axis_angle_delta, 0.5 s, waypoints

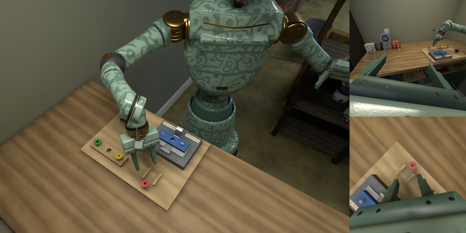R 635 -323 90, 35 12 -93, 43 -90 4, 48. L 449 291 258, 70 -69 -17, -71 -66 -25, 110. Base. Camera 971 -220 750, -63 -1 -78, -3 100 0

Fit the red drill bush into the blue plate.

right position: 3.0 -1.0 -2.1; rotation: 0.46 -0.53 -0.72 8.1
left position: 0.0 0.0 0.0
base: 0.0 0.0 0.0
